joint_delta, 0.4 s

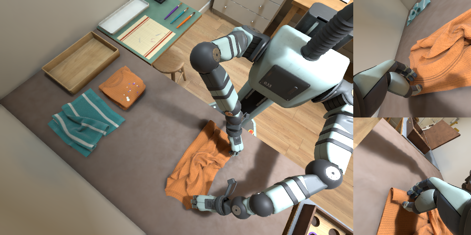R joints 116 13 44 128 15 28 -52, 368 22 807, 1 2 -100, 54 84 2, 18, tips 13 24 105, 18 55 106, 3 55 106, -10 56 102. L joints 86 12 83 49 43 -13 -102, 650 24 812, 3 -4 -100, -59 81 -5, 20, tips 13 -23 104, 18 -56 105, 3 -56 105, -11 -56 102. Torso joints 665. Base. Camera 702 -131 1616, -33 -18 -93, -61 79 7

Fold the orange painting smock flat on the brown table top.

R474497488490484515478500t500499499i500500500m500500500r500500500 L488488488481486498496501t500501500i500500500m500500500r500500500 B500500500
